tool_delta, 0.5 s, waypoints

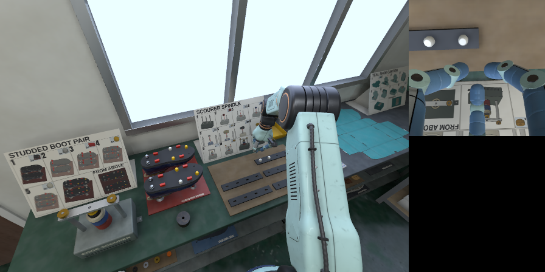R 281 664 616, -1 100 0, -98 -1 21, 22, tips 0 -20 146, 16 9 146, -16 10 146. Base. Camera 767, 0 68 73, 100 0 0

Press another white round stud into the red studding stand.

R477422545501499495499t500501500i500500500m501500500 B500500500
